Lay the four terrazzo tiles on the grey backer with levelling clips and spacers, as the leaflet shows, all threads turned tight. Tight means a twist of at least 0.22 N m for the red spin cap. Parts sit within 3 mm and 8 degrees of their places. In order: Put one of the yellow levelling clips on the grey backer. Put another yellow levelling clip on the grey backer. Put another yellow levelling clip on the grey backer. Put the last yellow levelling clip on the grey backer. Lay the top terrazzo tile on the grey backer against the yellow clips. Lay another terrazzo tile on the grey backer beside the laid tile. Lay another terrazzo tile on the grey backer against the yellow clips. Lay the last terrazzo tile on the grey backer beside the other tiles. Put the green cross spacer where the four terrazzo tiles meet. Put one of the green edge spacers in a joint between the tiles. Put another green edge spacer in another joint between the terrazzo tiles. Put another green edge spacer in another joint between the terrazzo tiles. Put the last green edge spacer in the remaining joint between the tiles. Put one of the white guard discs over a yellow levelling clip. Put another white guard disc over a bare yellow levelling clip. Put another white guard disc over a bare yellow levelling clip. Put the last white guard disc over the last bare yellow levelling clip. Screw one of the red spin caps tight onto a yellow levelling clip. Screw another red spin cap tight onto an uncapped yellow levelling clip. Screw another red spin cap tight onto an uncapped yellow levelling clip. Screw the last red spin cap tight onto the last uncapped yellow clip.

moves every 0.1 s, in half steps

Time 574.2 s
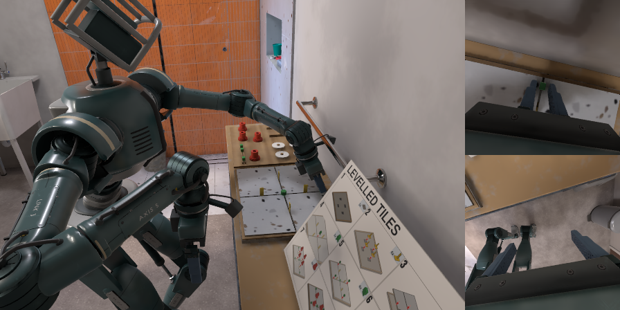C527 R475629379497600499501499400110e423585328 L565650473538592503507501400024e503594534

L461438504500500500506
L454442517502508501500
L453460533504520505500
L454484548507530507500
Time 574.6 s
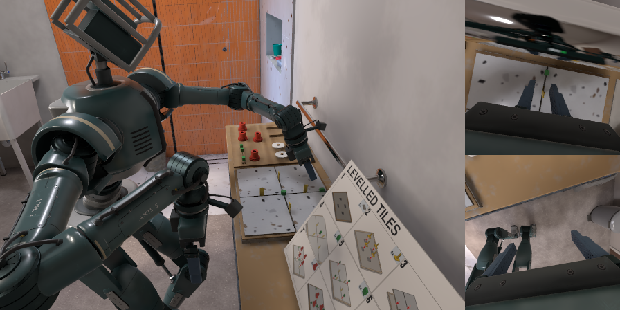C527 R474629379497600499501499400110e423585328 L555638476537593502500502400030e501590542

L454496558507536507500
L453502563507538507500e467486575
L453502567508538510500
L453502567508538510500
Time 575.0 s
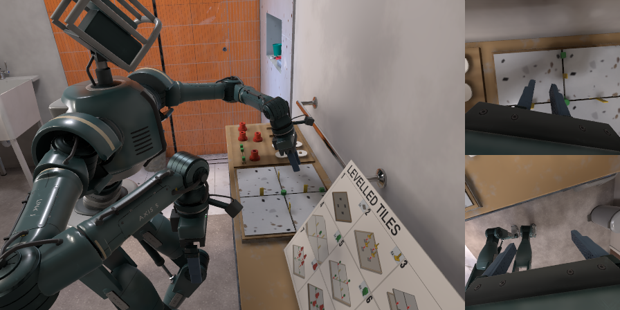C527 R474629379497600499501499400110e423585328 L546637489532595497473506404030e494587558

L453502567507536507500
L453502567507536507500
L454502568509536509500
L454502568509538509500
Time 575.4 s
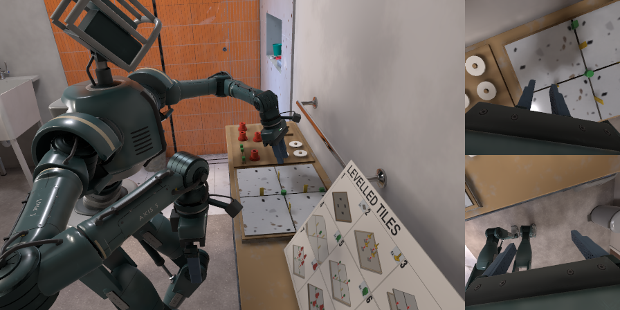C527 R474629379497600499501499400110e423585328 L536637503525597495448509415030e484585571

L453502567509538509500
L453502567508538510500
L454502565508536510500
L454502568507538507500
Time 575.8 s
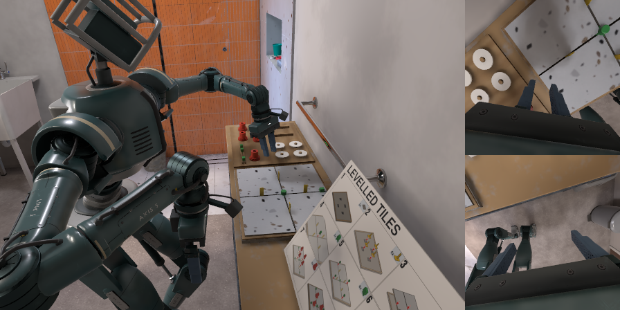C527 R474629379497600499501499400110e423585328 L526638517517598494427508432030e472583581

L453502570507538507500
L452502569509538509500
L453502567509538509500
L454502568509536509500
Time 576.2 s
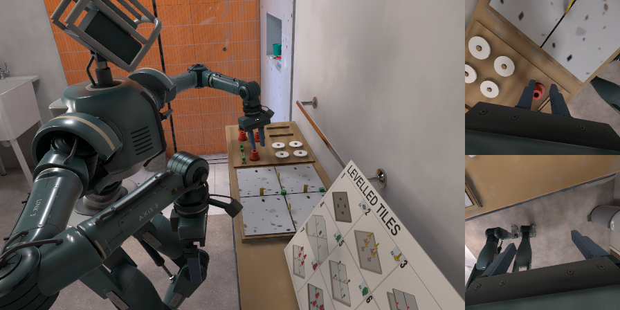C527 R474629379497600499501499400110e423585328 L516638532510599495411507456030e459580589

L453502570509536509500
L453502570509538509500
L454502568507538507500
L461506558507532507500
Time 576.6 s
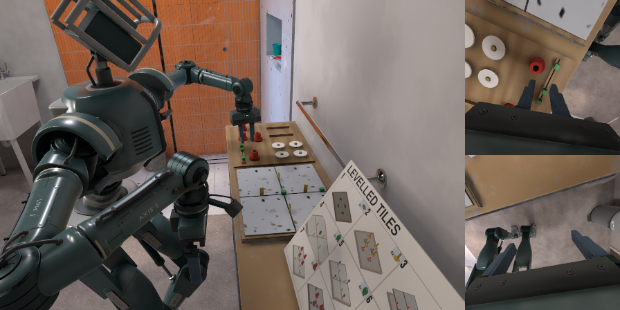C527 R474629379497600499501499400110e423585328 L506638546503600499402503481030e446577593

L469514544505526506500
L480522528504518505500
L491526516
L497524508
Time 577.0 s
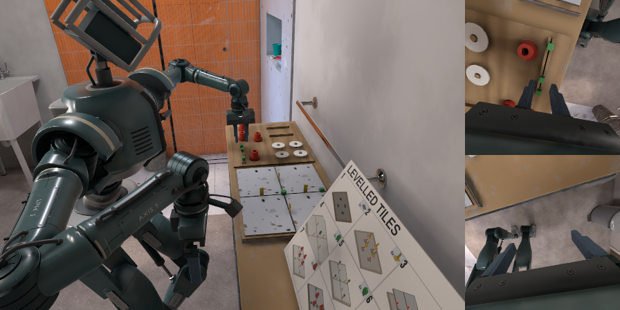C527 R474629379497600499501499400110e423585328 L502642553499600501400499495030e440576594

L499518502
L500510500
hold
hold
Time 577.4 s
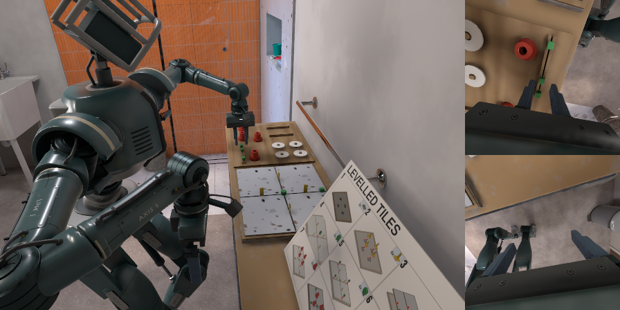C527 R474629379497600499501499400110e423585328 L501645553499600501400499495030e440576594

hold
hold
L502514501
L503528502
L503534502
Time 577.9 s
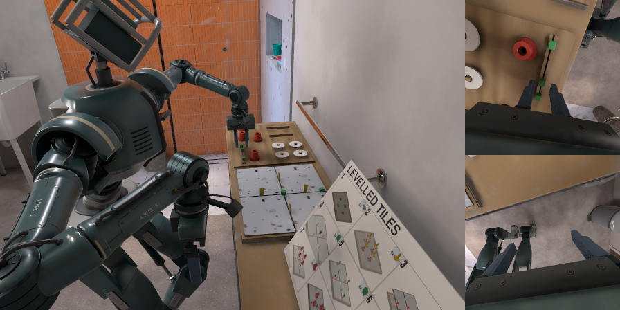C527 R474629379497600499501499400110e423585328 L502648554499600501400499494030e441576594

L502530501
L500520500
L500512500
hold
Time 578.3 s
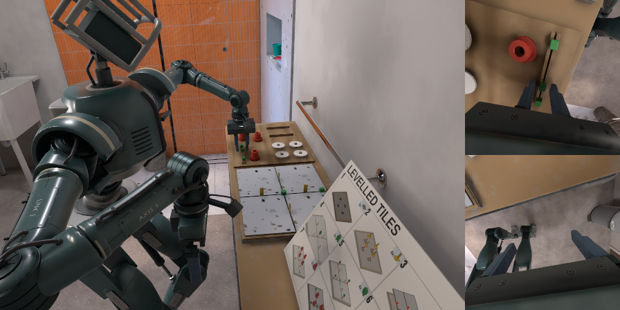C527 R474629379497600499501499400110e423585328 L502652554499600501400499495030e442577594

hold
hold
L500500500500500500470
hold
hold
